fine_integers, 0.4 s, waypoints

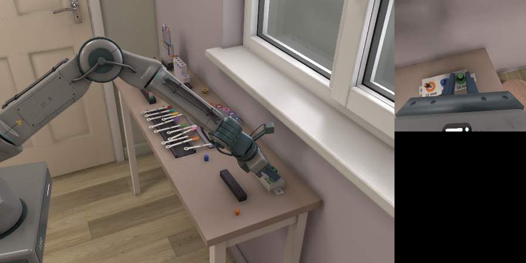R 806 20 47, 66 2 -76, 2 -100 0, 24. Camera 419 -785 772, 17 82 -55, 98 -22 -3
80582,2023,4709,-29321,-262,-10953,2358

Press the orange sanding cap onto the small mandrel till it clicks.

80345,1887,7399,-29320,-262,-10939,2358
